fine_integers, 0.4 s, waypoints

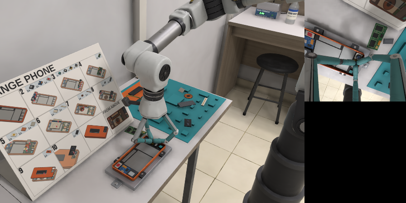R 390 127 0, 0 0 -100, -14 -99 0, 5, tips 0 -6 162, 8 7 163, -9 6 164. Base. Camera 50 680 626, 43 -70 -56, -84 -54 3
38998,12738,12,-31320,2205,-62,529,0,-593,16223,778,700,16304,-878,617,16395,0,0,0

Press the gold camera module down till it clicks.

38914,12648,2569,-31307,2069,59,453,0,-611,16163,679,716,16275,-783,632,16377,4,11,2
